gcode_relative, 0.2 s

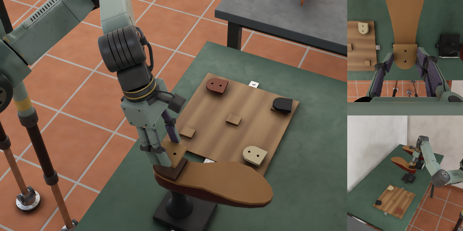R 655 145 225, 30 7 -95, 24 -97 0, 52. Camera 1147 -345 1091, -46 48 -74, 75 66 -4

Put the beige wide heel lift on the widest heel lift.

G91 G1 X-0.7 Y-0.7 Z-7.2 A0.0 B0.0 C0.0 S43.6
